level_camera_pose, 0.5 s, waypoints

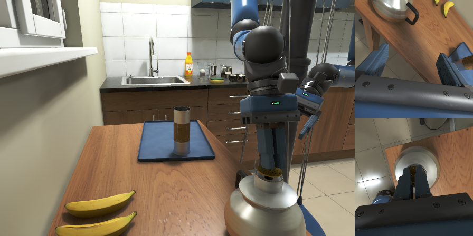R 180 206 374, 6 93 -37, -99 0 -16, 11. L 312 216 610, -67 59 -45, -69 -27 67, 94. Camera 387, 0 31 95, 100 0 0
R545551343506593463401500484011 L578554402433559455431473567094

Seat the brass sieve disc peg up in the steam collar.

R545555343506593463401500484000 L578554403
